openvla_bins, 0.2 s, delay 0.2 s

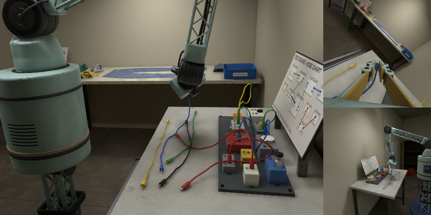R 105 -69 1324, 0 17 99, 81 -58 10, 12. Base. Camera 501, -5 -95 -31

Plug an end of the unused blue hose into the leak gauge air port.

132 127 101 123 115 103 1 128 128 128
